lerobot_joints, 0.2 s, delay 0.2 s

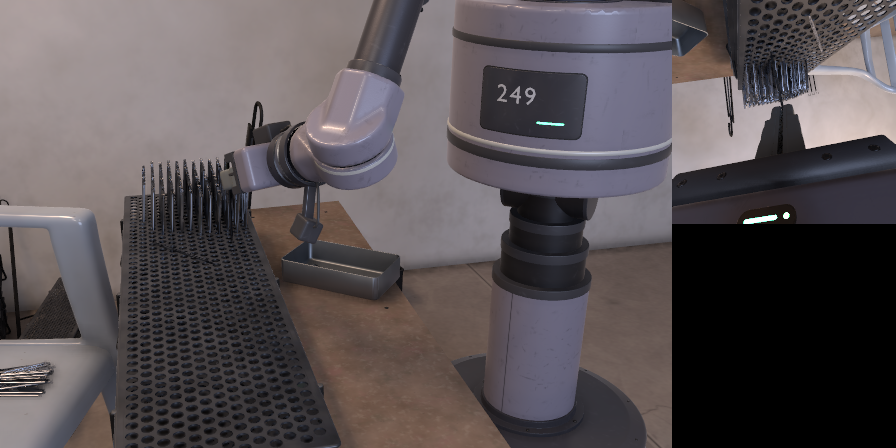R joints 6 86 62 -92 96 -60, 475 -276 176, -37 -85 -38, 92 -40 0, 2. Torso joints 141. Camera 1211 302 465, -81 -47 -35, -50 86 0
{"j1.pos": 5.7, "j2.pos": 86.1, "j3.pos": 62.0, "j4.pos": -92.5, "j5.pos": 95.8, "j6.pos": -59.8, "grip.pos": 2, "t1.pos": 141.2}

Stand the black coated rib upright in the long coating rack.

{"j1.pos": 5.8, "j2.pos": 91.5, "j3.pos": 56.4, "j4.pos": -92.5, "j5.pos": 95.7, "j6.pos": -59.9, "grip.pos": 0, "t1.pos": 141.2}
